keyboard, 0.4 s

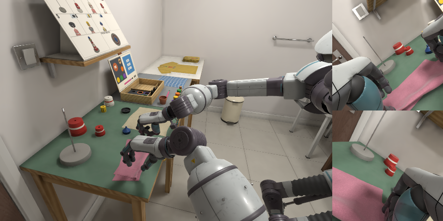R -92 541 693, -26 96 8, -94 -27 23, 0, tips 29 54 100, 26 60 154, 8 55 93. L -88 492 472, -29 95 11, 89 31 -34, 30, tips 21 -33 154, 30 -83 154, 6 -83 155. Base. Camera 1359, 2 49 87, 100 -3 0

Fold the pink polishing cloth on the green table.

R> a1 r1 index 0 1 0
